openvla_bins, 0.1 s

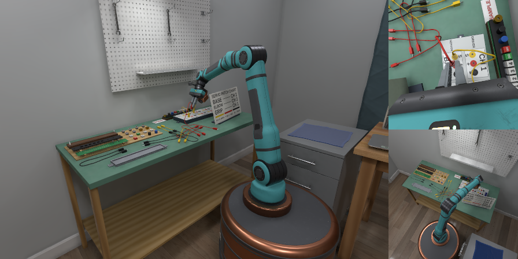R -12 -175 1636, -35 94 -8, -74 -22 64, 10. Base. Camera 1252, -2 -94 -34

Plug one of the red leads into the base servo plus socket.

128 134 130 128 128 128 16 128 128 128
